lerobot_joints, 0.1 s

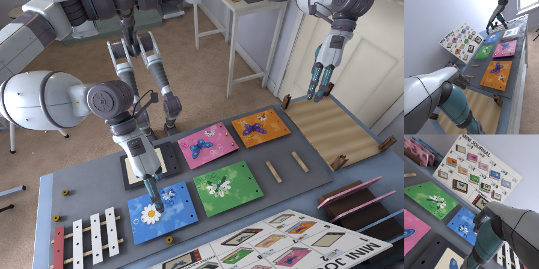R joints 120 45 -83 108 54 -77 64, 808 -125 875, 1 -1 -100, 100 4 0, 90, tips 16 -9 153, 30 52 80, 6 152 151. L joints 104 76 -55 93 103 -71 -29, 733 490 942, 0 0 -100, -72 69 0, 119, tips 22 14 152, 30 -130 154, 6 -130 154. Torso joints 291. Base. Camera 1129 -100 1449, -56 23 -80, 41 91 -3
{"right_j1.pos": 120.1, "right_j2.pos": 44.9, "right_j3.pos": -83.1, "right_j4.pos": 108.2, "right_j5.pos": 54.0, "right_j6.pos": -76.7, "right_j7.pos": 63.5, "right_grip.pos": 76, "right_thumb_x.pos": 16.0, "right_thumb_y.pos": -8.6, "right_thumb_z.pos": 152.6, "right_index_x.pos": 30.3, "right_index_y.pos": 52.3, "right_index_z.pos": 79.8, "right_middle_x.pos": 6.1, "right_middle_y.pos": 152.0, "right_middle_z.pos": 150.7, "left_j1.pos": 103.9, "left_j2.pos": 75.6, "left_j3.pos": -55.5, "left_j4.pos": 93.4, "left_j5.pos": 103.0, "left_j6.pos": -71.2, "left_j7.pos": -29.0, "left_grip.pos": 100, "left_thumb_x.pos": 21.5, "left_thumb_y.pos": 13.6, "left_thumb_z.pos": 151.9, "left_index_x.pos": 29.9, "left_index_y.pos": -129.6, "left_index_z.pos": 153.6, "left_middle_x.pos": 5.8, "left_middle_y.pos": -130.1, "left_middle_z.pos": 154.5, "t1.pos": 291.4, "forward.pos": 0.0, "left.pos": 0.0, "turn_left.pos": 0.0}

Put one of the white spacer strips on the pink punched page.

{"right_j1.pos": 120.2, "right_j2.pos": 48.1, "right_j3.pos": -82.7, "right_j4.pos": 105.0, "right_j5.pos": 56.3, "right_j6.pos": -73.8, "right_j7.pos": 58.2, "right_grip.pos": 76, "right_thumb_x.pos": 15.9, "right_thumb_y.pos": -9.3, "right_thumb_z.pos": 152.7, "right_index_x.pos": 30.3, "right_index_y.pos": 51.9, "right_index_z.pos": 79.9, "right_middle_x.pos": 5.9, "right_middle_y.pos": 151.1, "right_middle_z.pos": 150.5, "left_j1.pos": 104.1, "left_j2.pos": 75.5, "left_j3.pos": -55.4, "left_j4.pos": 93.4, "left_j5.pos": 103.0, "left_j6.pos": -71.4, "left_j7.pos": -28.9, "left_grip.pos": 100, "left_thumb_x.pos": 21.5, "left_thumb_y.pos": 13.6, "left_thumb_z.pos": 151.9, "left_index_x.pos": 29.9, "left_index_y.pos": -129.6, "left_index_z.pos": 153.6, "left_middle_x.pos": 5.8, "left_middle_y.pos": -130.1, "left_middle_z.pos": 154.5, "t1.pos": 290.0, "forward.pos": 0.0, "left.pos": 0.0, "turn_left.pos": 0.0}
